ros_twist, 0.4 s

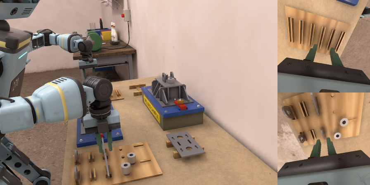R 436 -430 105, 0 0 -100, 100 0 0, 20. L 427 381 130, 0 -1 -100, -100 -1 0, 43. Base. Camera 411 -1134 536, 20 92 -33, 97 -24 -7

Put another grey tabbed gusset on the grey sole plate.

right_twist: {linear: {x: 0.000, y: -0.001, z: -0.020}, angular: {x: 0.00, y: 0.00, z: -0.01}}
right_gripper: {position: 0.020}
left_twist: {linear: {x: 0.000, y: 0.000, z: 0.000}, angular: {x: 0.00, y: 0.00, z: 0.00}}
left_gripper: {position: 0.043}
cmd_vel: {linear: {x: 0.000, y: 0.000}, angular: {z: 0.000}}
